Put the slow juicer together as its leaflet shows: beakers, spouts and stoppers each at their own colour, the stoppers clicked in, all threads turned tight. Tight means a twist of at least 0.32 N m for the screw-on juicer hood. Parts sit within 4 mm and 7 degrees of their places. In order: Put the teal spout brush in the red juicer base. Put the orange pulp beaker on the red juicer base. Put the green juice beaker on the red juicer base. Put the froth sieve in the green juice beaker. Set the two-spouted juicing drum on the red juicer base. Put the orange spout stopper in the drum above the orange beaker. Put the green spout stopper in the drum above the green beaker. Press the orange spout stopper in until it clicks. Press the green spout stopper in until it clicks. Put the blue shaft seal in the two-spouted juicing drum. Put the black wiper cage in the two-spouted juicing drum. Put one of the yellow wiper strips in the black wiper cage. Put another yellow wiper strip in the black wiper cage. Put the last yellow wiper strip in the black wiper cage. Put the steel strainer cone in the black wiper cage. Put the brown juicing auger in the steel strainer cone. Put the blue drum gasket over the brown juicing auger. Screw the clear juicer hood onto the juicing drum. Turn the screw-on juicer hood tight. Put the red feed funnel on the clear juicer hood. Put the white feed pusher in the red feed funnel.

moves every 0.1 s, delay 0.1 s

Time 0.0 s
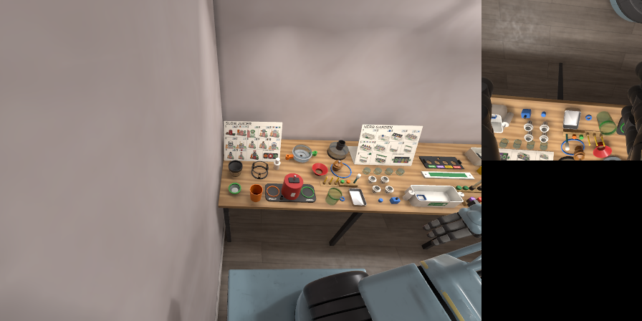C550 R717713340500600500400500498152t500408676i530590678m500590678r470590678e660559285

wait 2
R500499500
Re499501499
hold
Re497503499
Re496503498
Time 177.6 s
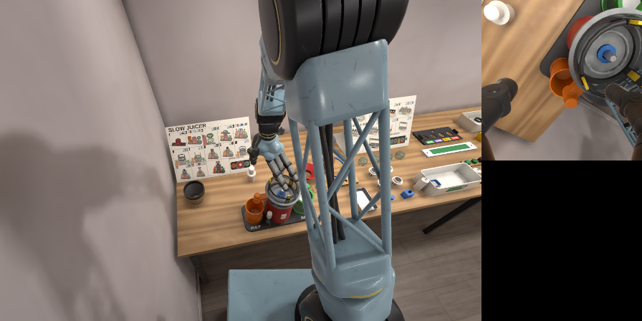C550 R525675390504600495572494431109t500433676i530625657m500565678r470623659e524519318

R462505504501496501500e488505503
R461506503501496501500e487506504
R462507504500497501500e485508504
R462509503500497501500e483509505
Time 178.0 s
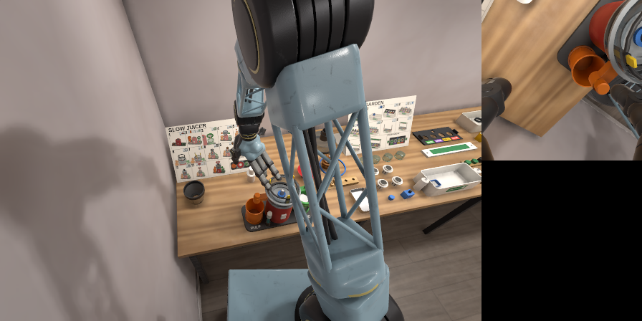C550 R508678391503600497576495435117t500429676i530625657m500569678r470623659e517522319

R463510504501496501500e483510505
R463510503501496501500e483510505
R463511503501496501500
R463512503501497501500
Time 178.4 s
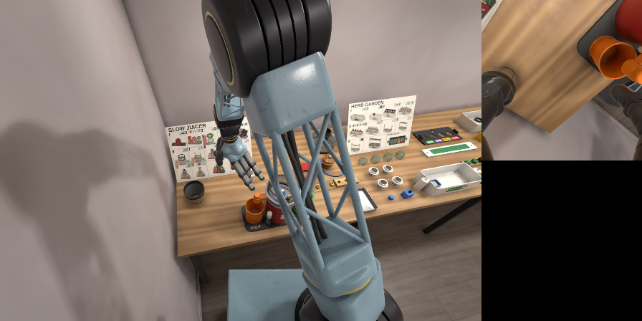C550 R492682393503600497580496440117t500428676i530625657m500569678r470623659e509526321

R464514503501497501500
R464515503501497501500
R464515503500497501500
R464515503500497501500
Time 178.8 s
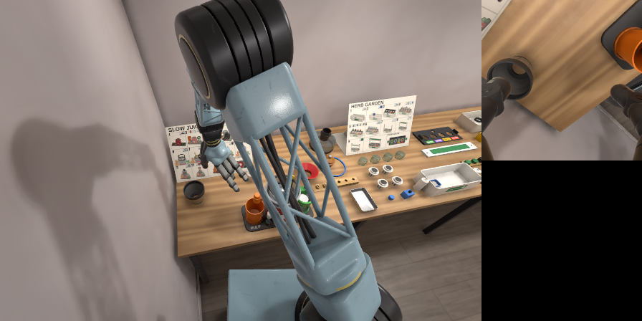C550 R476688394502600498582497443117t500428676i530625657m500569678r470623659e500533324

R465516503501497501500
R465516503501497501500
R465517503501497500500
R467520503501497500500
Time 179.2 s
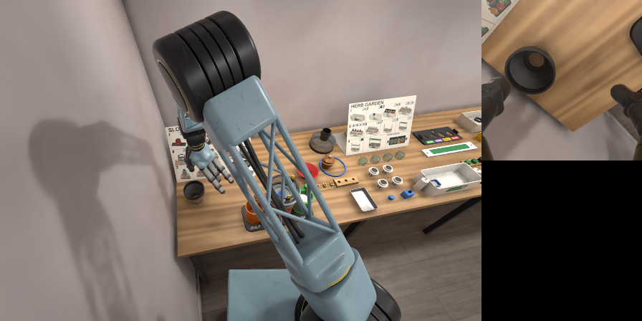C550 R461695395502600498585497447117t500428676i530625657m500569678r470623659e491541326

R472524502
R478527502501499501500
R487523502
R495517500
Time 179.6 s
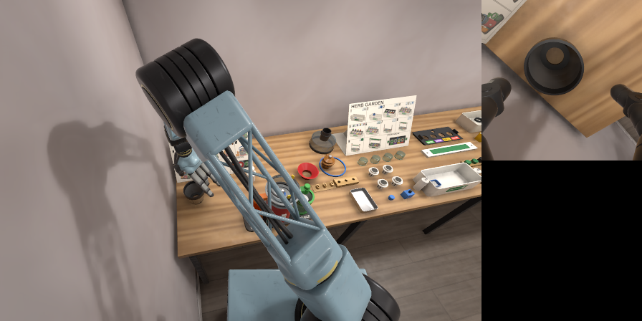C550 R449706396502600499586497449117t500428676i530625657m500569678r470623659e483550329

R499508500500500501500
R500502500
hold
hold
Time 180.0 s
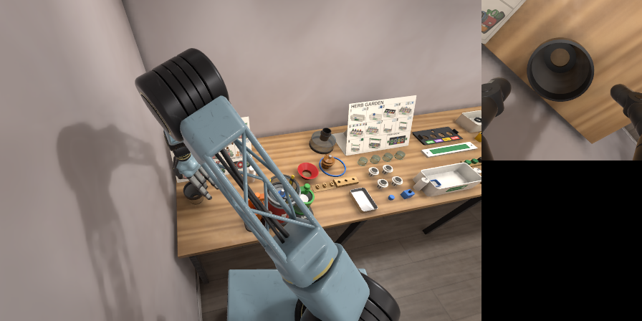C550 R448709396502600499586498449117t500428676i530625657m500569678r470623659e482552330

hold
R500510500
R500520500e498512510
R500527500
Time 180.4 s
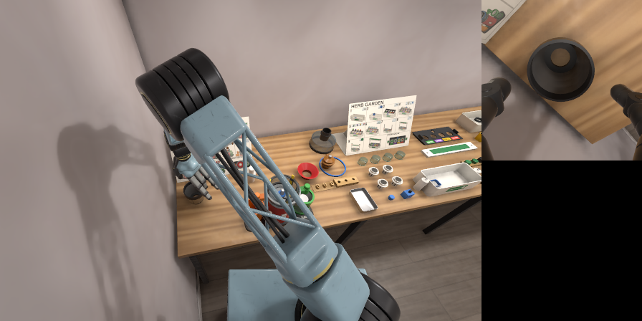C550 R448712396502600499586498449117t500428676i530625657m500569678r470623659e482554333

R501528500
R501522500
R500514500
R500506500
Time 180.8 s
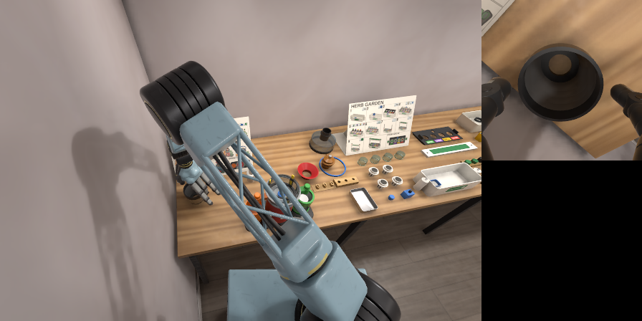C550 R449722396502600499586498449117t500428676i530625657m500569678r470623659e480560336

hold
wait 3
Rt500504500m500499500r500502498
Rt500507500m500496500
R500500500500501500500
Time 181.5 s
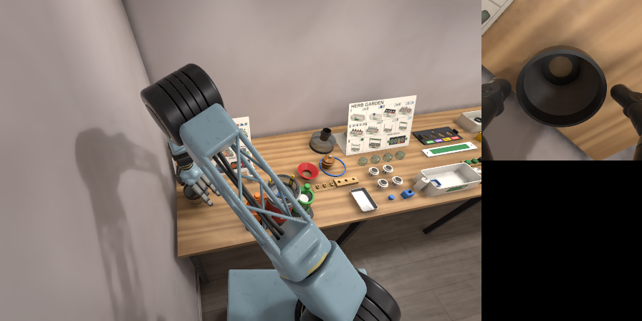C550 R448723396502600499586498449113t500431676i530625657m500568678r470622659e480560336

Rt500503500m500496500
Rm500496500
R501499500t500501500m500496500
Rt500502500m500496500
Rt500503500m500496500
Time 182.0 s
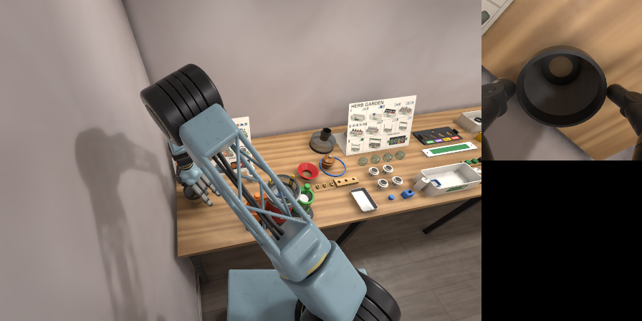C550 R449723396502600499586498448105t500434676i530625657m500562678r470622660e480560336

Rt500504500m500496500
Rm500495500
Rt500503500m500495500
Rt500499500m500499500
Rt500503500i500499501m500493500r500502498
Rt500509500i500495504m500486499r500498502
Rt500513500i500491508m500481499r500494505
Rr500492507
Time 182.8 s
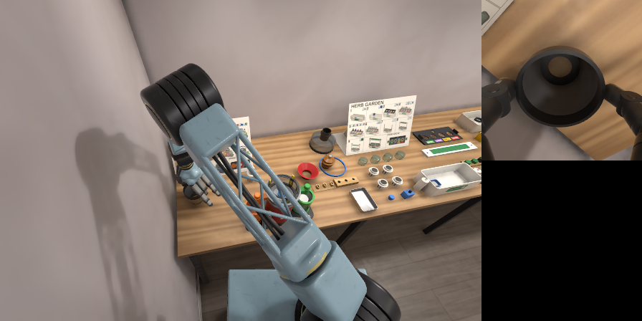C550 R449723396502600499586498448096t500438676i530622660m500557678r470620661e480560336

Rt500515500i500492506m500480499r500492506
Ri500492506r500493505
Ri500492506r500494504
R500498500t500514500i500492505r500494504
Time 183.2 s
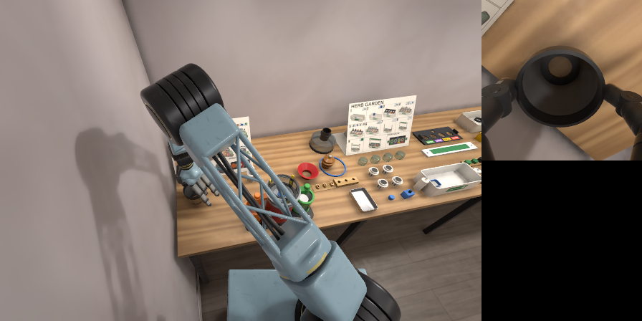C550 R449723396502600499586498448095t500438676i530612667m500557678r470611668e480560336

R500491500500499500500i500496503
R501481500
R504468499i500498501r500498501
R507458498i500500499
